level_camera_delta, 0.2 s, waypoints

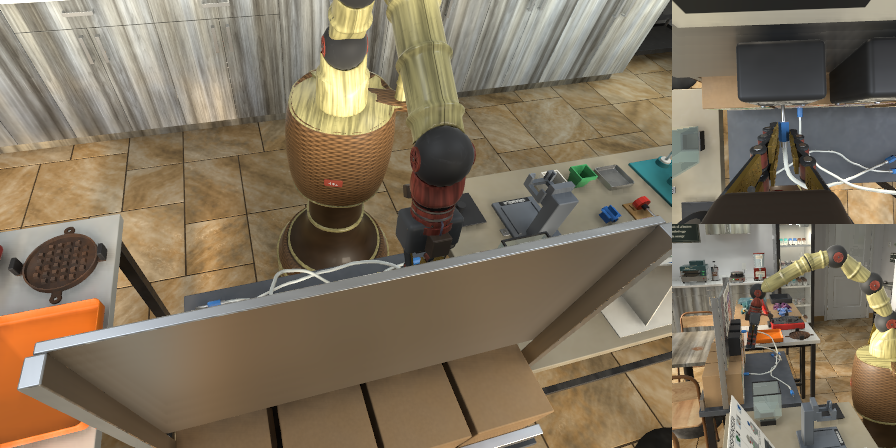R 171 627 354, 4 98 -19, -97 -1 -26, 16. Base. Camera 876, 3 78 62, 100 -4 0

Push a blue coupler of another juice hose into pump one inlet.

R501500494500500500484 B500500500
